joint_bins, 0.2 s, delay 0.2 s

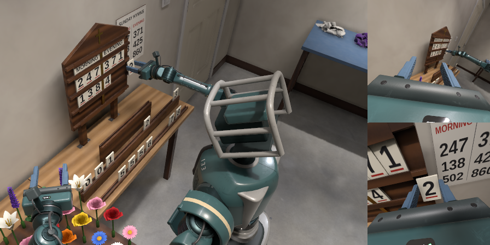R joints 56 54 -47 78 29 -24 -141, 715 -417 320, 98 -1 -17, -1 -100 0, 49. L joints 103 97 -89 110 -18 37 -65, 461 334 479, 67 -74 -3, -74 -67 0, 62. Torso joints 361. Base. Camera -33 686 1212, 27 -68 -68, -87 -47 13

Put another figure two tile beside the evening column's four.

110 115 153 121 92 147 142 101 128 128 128 128 128 128 128 144 128 128 128 128
